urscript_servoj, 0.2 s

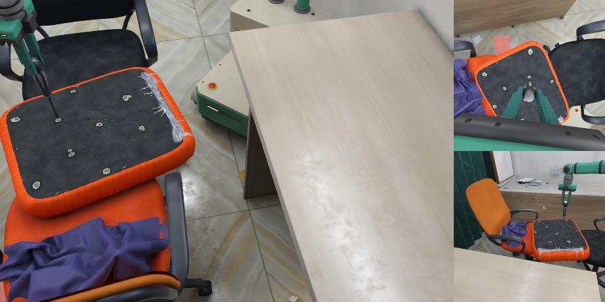R joints 39 83 -94 56 86 -83 80, 797 -163 861, 0 0 -100, -89 -46 0, 35. Camera 1284 775 1684, -51 -33 -79, -55 83 1
servoj([0.6776, 1.4501, -1.6400, 0.9764, 1.5052, -1.4481, 1.4007])
rq_move(186)

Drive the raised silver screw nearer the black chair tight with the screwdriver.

servoj([0.6803, 1.4419, -1.6301, 0.9801, 1.4941, -1.4494, 1.9341])
rq_move(204)
